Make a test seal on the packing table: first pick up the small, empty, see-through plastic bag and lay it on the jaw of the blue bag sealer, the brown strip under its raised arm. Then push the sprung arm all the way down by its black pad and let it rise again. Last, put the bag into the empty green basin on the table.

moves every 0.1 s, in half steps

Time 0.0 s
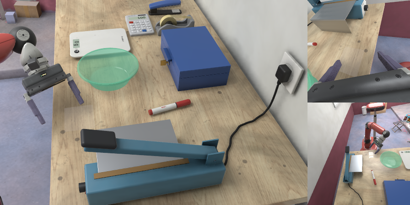C544 R437658404549567444422505437110e344627378

R499498497500500500460
R499498497502498501460
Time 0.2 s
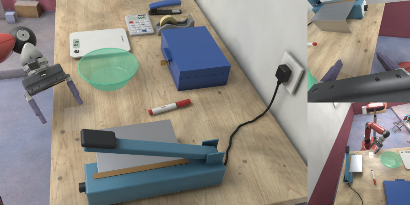C544 R437658404549567444422505437096e344627378

R501496498501496503460
R501492498501490507460
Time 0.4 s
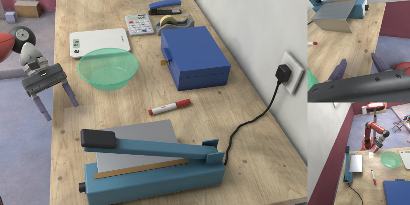C544 R437657404549568446424504435067e343627378

R502490501502484512466
R503488499503478514500
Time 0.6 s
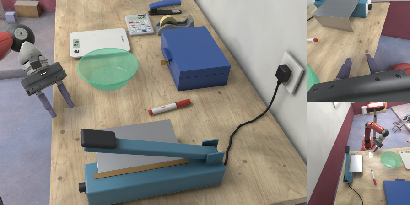C544 R437657404549570449427502432046e343627377

R504488500504472517500
R504486500506470518500
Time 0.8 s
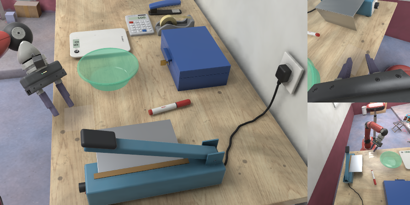C544 R438655404550575456436497423040e342627376

R504486500504470517500
R504488502504470517500
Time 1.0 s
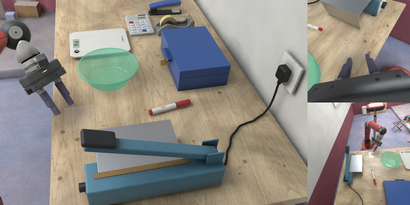C544 R439654404549579463446495416040e342627375

R504490502505470515500
R504492500505468513500
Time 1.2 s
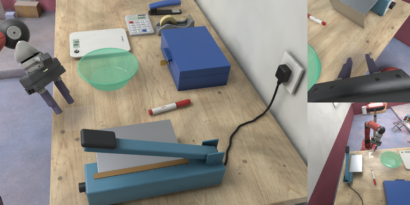C544 R439653405549581468454494412040e341626374

R504492500504468512500
R504492500504468512500
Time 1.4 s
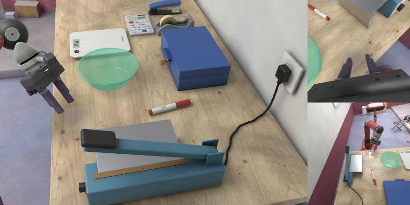C544 R440652405548585477468493406040e341626373

R504494502506468511500
R503494499507468509500
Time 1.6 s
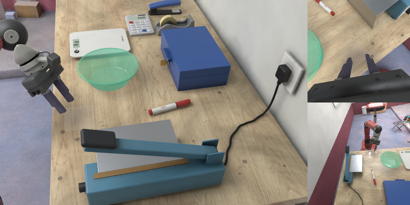C544 R441652405547587485480494402040e341626372

R503494499505466509500
R504496502505466509500
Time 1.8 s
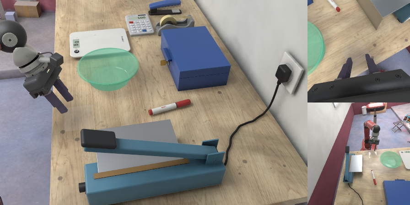C544 R441652405545589493493495400040e341626372

R504498502506466507500
R502498501505470504500
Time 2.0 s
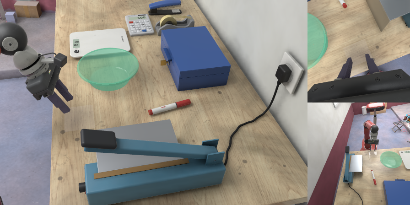C544 R442652406544590498503497400040e341626371

R502498501505474504500
R502500501505478504500
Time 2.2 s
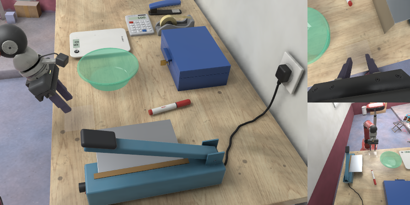C544 R442651406542591505515499401040e341626370

R501500498504486502500
R499498497502492501500
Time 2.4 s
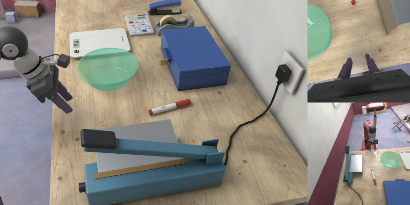C544 R442652406541591508519500402040e341626370

hold
R501500498500500500500
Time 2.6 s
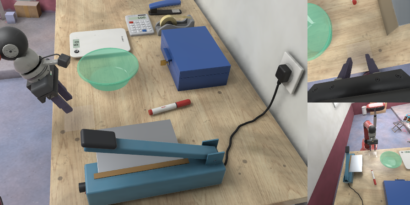C544 R442652406541591509520500402040e341626370

hold
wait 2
R497498497
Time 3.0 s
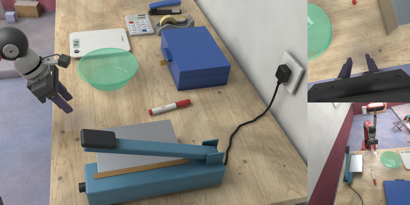C544 R442652406541591508520500402040e341626370

R497496497
R497496497
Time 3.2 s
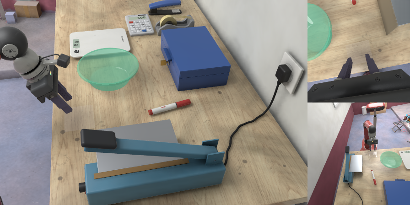C544 R442651406541591508520500402040e341626370

hold
hold
R499500497
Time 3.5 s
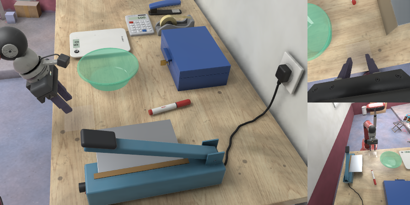C544 R442651406541591508520500402040e341626370

R501508498
R504520500
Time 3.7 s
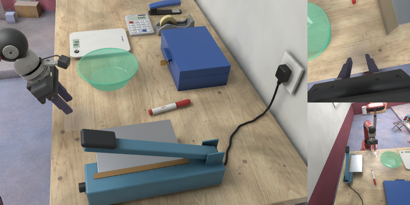C544 R442653406541591508520500402040e341626370

R508536501
R511548500
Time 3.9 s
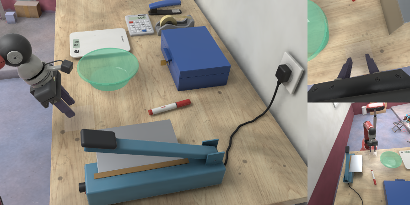C544 R443658406541591508520500402040e341626370

R511544500
R508534501
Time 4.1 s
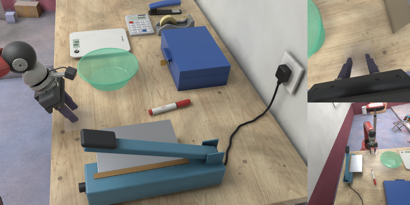C544 R445662406541591508520500402040e341626370

R504522500
R501510498
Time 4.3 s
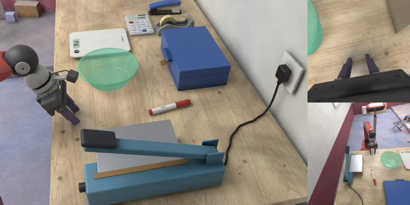C544 R445664407541591508520500402040e341626370

R499504497
hold
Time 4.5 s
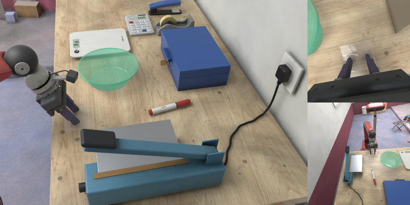C544 R445664407541591508520500402040e341626370

R501504498500500500490
R499504497500500500490
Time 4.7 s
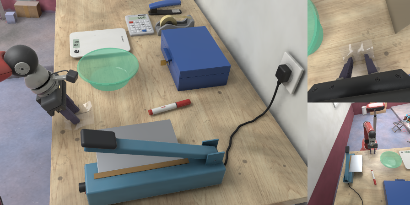C544 R445664407542590508520500402031e341626370

R499504497499500502490
R498504499499500502490
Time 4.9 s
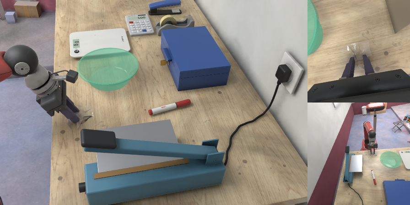C544 R445664406541591508520500402021e341626370

R500504500500500500490
R498504499500500500490
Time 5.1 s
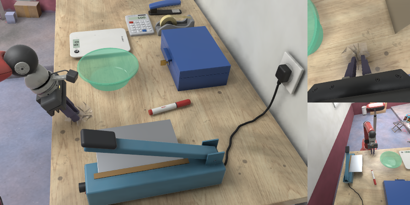C544 R445664407542590508520500402011e341626370

R499504497500500500492
hold
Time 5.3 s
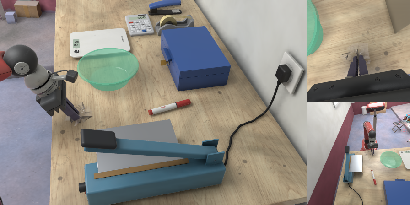C544 R445664407542590508520500402006e341626370

hold
R500504500501500503495
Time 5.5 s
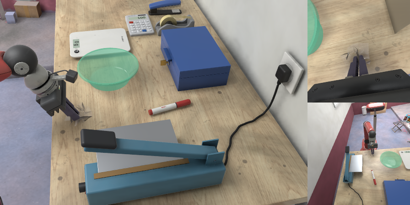C544 R445664407542590508520500402002e341626370

hold
hold
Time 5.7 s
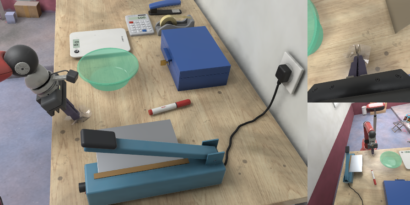C544 R445664407541591508520500402002e341626370

R497498497
R495488496500500500500
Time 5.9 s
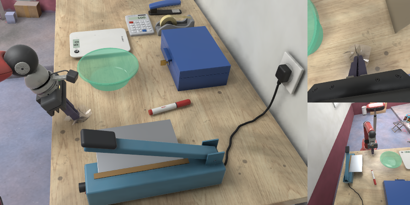C544 R445664407541591508520500402002e341626370

R497472492501504498500
R498458490501506498500
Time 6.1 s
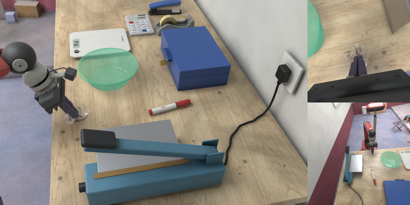C544 R445660406542590508518500402002e341626370

R502462490501506498500
R504472491501506498500
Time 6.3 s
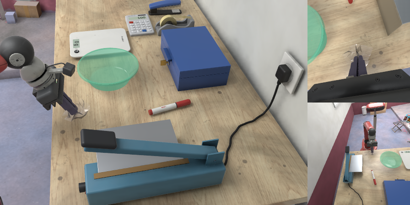C544 R445657405543590507516500401002e342626370

R503484493
hold
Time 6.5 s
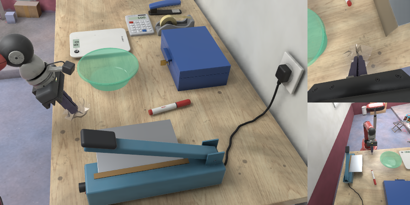C544 R445655405543590507515500401002e342626370

hold
hold
R498494499
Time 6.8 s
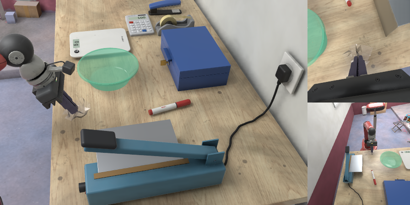C544 R446655404543590507515500401002e342626370

R498482499e500482500
R499464497e500464500
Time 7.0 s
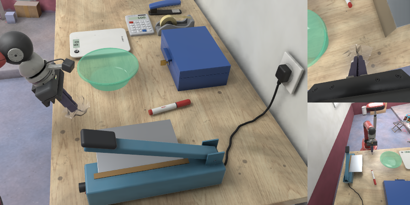C544 R445653405543590507515500401002e342625370

R499452497e502456501
R499448497e504458502
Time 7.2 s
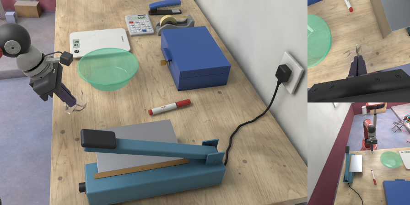C544 R445649404543590507515500401002e342620370

R498450499e504460502
R498458499e502460501
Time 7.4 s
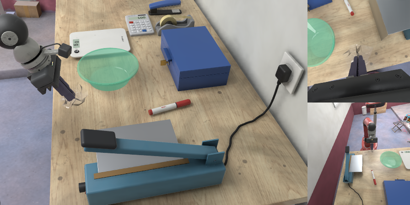C544 R445642405543590507515500401002e343616370

R499470497e498458499
R499484497e496472498
